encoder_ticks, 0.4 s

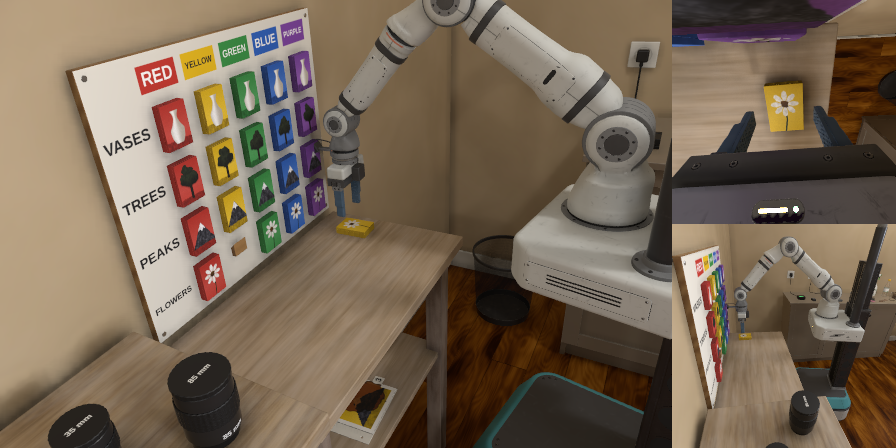R joints -13 47 94 1 40 0, 627 137 834, 0 1 -100, 23 -97 -1, 72. Torso joints 500. Camera -200 1028 1436, 62 -63 -47, -74 -66 -9
1896,2579,3112,2056,2501,2044,72,500

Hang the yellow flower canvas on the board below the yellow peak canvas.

1894,2608,3068,2048,2574,2051,72,501
